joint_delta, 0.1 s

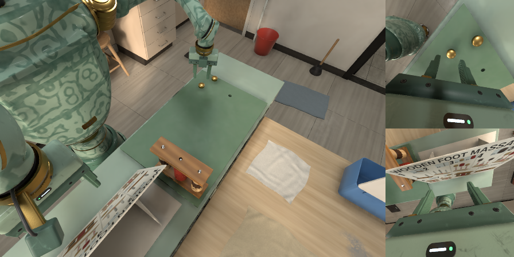R joints 134 35 -109 93 -97 113 -163, 476 -181 1191, 0 0 -100, 0 -100 0, 80. L joints 70 92 -74 120 115 -96 -1, 347 440 960, 0 -1 -100, 86 52 0, 44. Torso joints 340. Base. Camera 678 -137 1552, -29 47 -84, 82 58 4

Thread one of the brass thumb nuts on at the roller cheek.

L497496498497494505499500 B500500500
